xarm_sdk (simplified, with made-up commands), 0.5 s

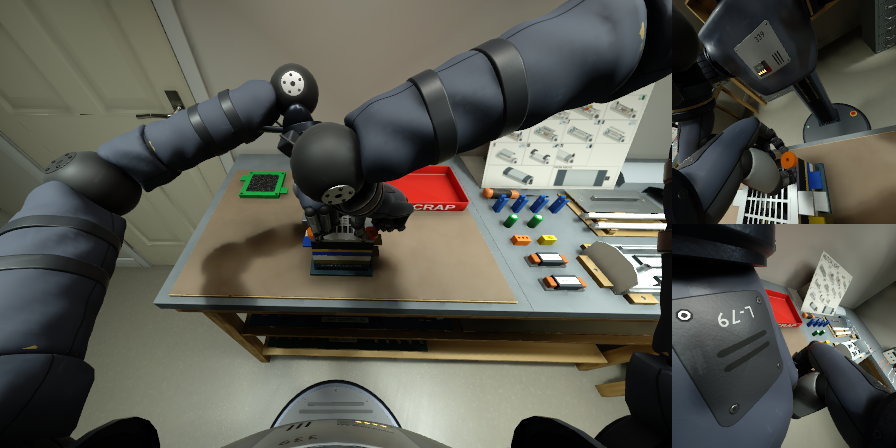R 395 -64 152, 0 -1 -100, 67 -75 1, 9, tips 16 30 124, 16 66 125, 6 43 71, -10 40 63, -21 39 56. L 398 38 153, 0 0 -100, 93 36 0, 12, tips 15 -28 124, 15 -65 125, 7 -44 74, -10 -40 65, -21 -39 59. Base. Head 0 48. Camera 130 0 466, 67 0 -74, 0 -100 0
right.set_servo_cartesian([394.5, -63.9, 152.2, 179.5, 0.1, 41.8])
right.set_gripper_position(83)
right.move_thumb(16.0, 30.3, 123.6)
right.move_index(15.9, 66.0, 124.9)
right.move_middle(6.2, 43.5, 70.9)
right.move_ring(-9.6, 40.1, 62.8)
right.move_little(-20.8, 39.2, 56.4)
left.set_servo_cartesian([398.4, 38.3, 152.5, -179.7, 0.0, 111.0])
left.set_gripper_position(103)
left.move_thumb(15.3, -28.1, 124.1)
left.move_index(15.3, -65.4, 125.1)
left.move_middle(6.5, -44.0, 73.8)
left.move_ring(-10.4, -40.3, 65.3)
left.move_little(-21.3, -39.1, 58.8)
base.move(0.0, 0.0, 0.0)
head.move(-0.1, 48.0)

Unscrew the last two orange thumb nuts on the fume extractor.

right.set_servo_cartesian([394.5, -63.6, 152.9, 179.8, 0.1, 97.7])
right.set_gripper_position(0)
right.move_thumb(15.4, 41.9, 120.8)
right.move_index(17.0, 52.8, 121.1)
right.move_middle(6.3, 43.6, 64.8)
right.move_ring(-9.5, 40.2, 58.2)
right.move_little(-20.8, 40.0, 52.7)
left.set_servo_cartesian([398.2, 39.0, 152.4, -180.1, 0.1, 167.1])
left.set_gripper_position(0)
left.move_thumb(16.4, -42.0, 120.6)
left.move_index(17.0, -53.1, 121.2)
left.move_middle(6.6, -44.1, 67.8)
left.move_ring(-9.6, -40.2, 60.1)
left.move_little(-20.5, -40.2, 53.9)
